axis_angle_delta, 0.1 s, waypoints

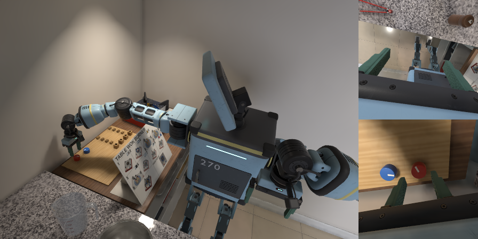R 164 -831 955, 0 0 -100, 100 9 0, 51. L 326 166 1287, 0 0 -100, 0 -100 0, 110. Base. Camera 804 5 1825, -80 -27 -54, -37 92 10

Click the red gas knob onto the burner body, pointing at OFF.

right position: 0.0 0.0 -0.4; rotation: 0.57 -0.02 0.82 0.6
left position: 0.0 0.0 0.0; rotation: 0.08 -0.97 -0.21 0.3
base: 0.0 0.0 0.0
